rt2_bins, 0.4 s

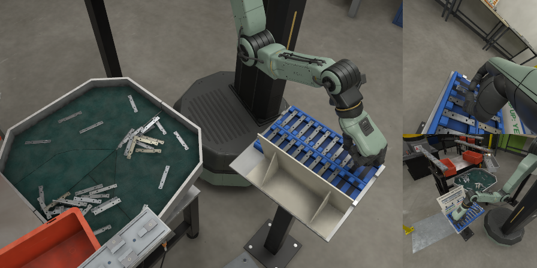R -7 620 111, 1 3 -100, -21 98 2, 0, tips 22 43 129, 25 69 130, 8 54 76, -14 52 68. Base. Camera 620 923 1010, -26 -52 -81, -89 45 -1

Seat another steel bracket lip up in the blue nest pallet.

0 125 133 122 128 128 128 255 128 128 128 128 128 128 128 128 128 128 128 128 128 128 128
